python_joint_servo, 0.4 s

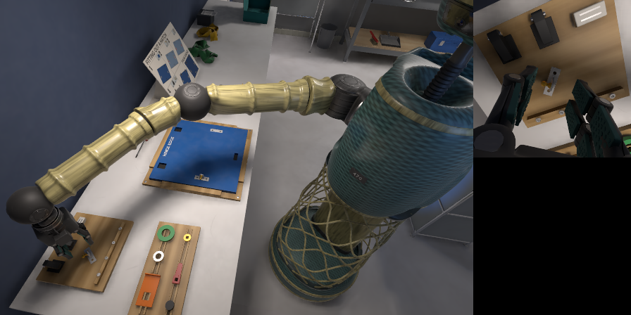R joints 95 29 75 44 -77 -84 97, 1012 -358 98, -1 1 -100, -99 -13 1, 50. Torso joints 675. Base. Camera 828 136 873, -41 -49 -77, -81 59 5
arm.servo_j([1.654, 0.505, 1.305, 0.770, -1.343, -1.474, 1.685])
arm.gripper.move(0.050)
torso.move(0.675)
base.move(0.000, 0.000, 0.000)

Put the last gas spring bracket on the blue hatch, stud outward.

arm.servo_j([1.640, 0.496, 1.293, 0.755, -1.346, -1.447, 1.686])
